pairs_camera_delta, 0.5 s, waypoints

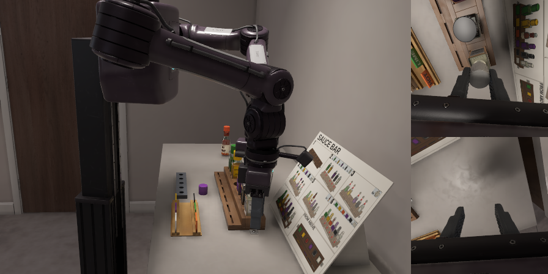R 111 170 781, -3 96 27, -25 26 -93, 50. L 143 128 1081, -3 96 27, 96 10 -27, 30. Base. Camera 1432, 3 -96 -27

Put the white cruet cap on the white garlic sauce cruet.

R: position x=+0 y=+0 z=+0 rotation rx=+0.0 ry=-0.3 rz=-0.3 | L: position x=+0 y=+8 z=+2 rotation rx=+1.5 ry=-50.3 rz=-14.3 grip=-30 | base forward=+0 left=+0 turn_left=+0.0
